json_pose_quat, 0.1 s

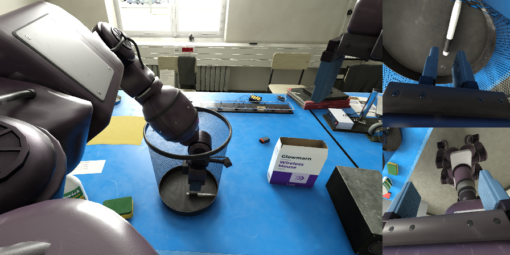R 452 85 527, 0 0 -100, 0 -100 0, 94. L 499 420 65, -5 5 -100, -70 -71 0, 25. Camera 162 66 638, 55 61 -57, 74 -67 0
{"right": {"position": [0.452, 0.085, 0.527], "rotation": [0.001, 1.000, 0.001, 0.000], "gripper": 0.094}, "left": {"position": [0.499, 0.420, 0.065], "rotation": [0.013, -0.925, 0.379, 0.031], "gripper": 0.025}}

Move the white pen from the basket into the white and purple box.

{"right": {"position": [0.451, 0.084, 0.528], "rotation": [0.000, 1.000, 0.001, 0.000]}, "left": {"position": [0.499, 0.419, 0.066], "rotation": [0.017, -0.925, 0.379, 0.030]}}
